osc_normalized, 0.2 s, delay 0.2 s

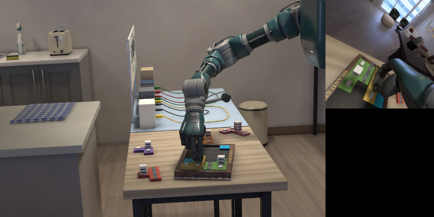R 486 106 57, -1 -1 -100, 22 98 -2, 17, tips 15 27 124, 24 60 126, 6 60 125, -10 43 56, -22 41 51. Base. Camera 599 1691 604, 0 -97 -24, -100 2 -5

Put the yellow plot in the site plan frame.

[0.003, 0.000, -0.014, 0.000, 0.000, 0.000, 0.94, 0.000, 0.000, 0.000, 0.000, 0.000, 0.000, 0.000, 0.000, 0.000, 0.000, 0.000, 0.000, 0.000, 0.000, 0.000, 0.000, 0.000, 0.000]
